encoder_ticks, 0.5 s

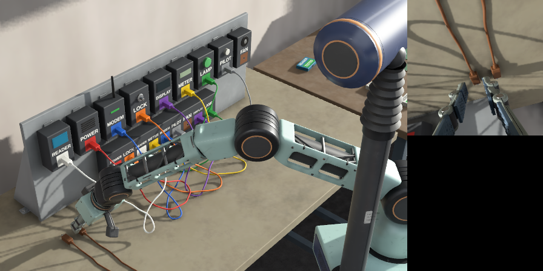R joints -83 59 -7 65 -33 33 67, 278 725 44, 46 36 -81, -61 79 0, 32. Torso joints 369. Base. Camera -992 559 1209, 81 -10 -58, -12 -99 0
1106,2722,1970,2786,1676,2425,2809,32,369,0,0,2048

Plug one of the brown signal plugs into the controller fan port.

1115,2740,1972,2788,1670,2393,2796,32,369,0,0,2048
